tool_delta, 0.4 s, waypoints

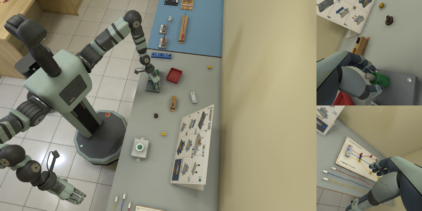R -344 854 62, 0 100 0, 83 0 -55, 81, tips 13 -10 103, 18 89 104, 3 90 105, -11 90 102. L -40 1185 759, -1 100 -3, -70 1 72, 30, tips 12 -17 105, 20 -59 105, 5 -60 105, -8 -35 48. Base. Camera 1241, -1 89 45, 100 1 0

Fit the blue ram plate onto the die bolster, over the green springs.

R499500500 L482514472500500479533t500517500i500481500m500482500r500501507 B500500500
